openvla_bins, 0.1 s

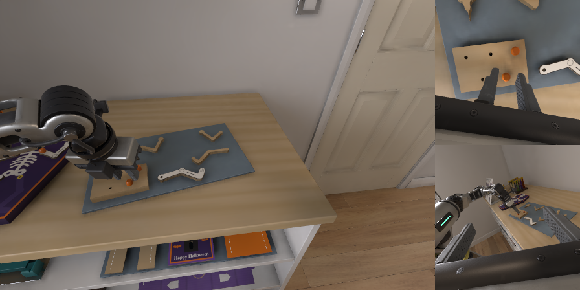R 301 -57 212, -97 -10 23, 25 -52 82, 110. L -205 65 473, 1 52 85, 100 2 -3, 28. Camera 402, 0 -78 -63

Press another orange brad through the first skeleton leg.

128 128 128 128 128 128 255 129 131 131 128 128 128 66
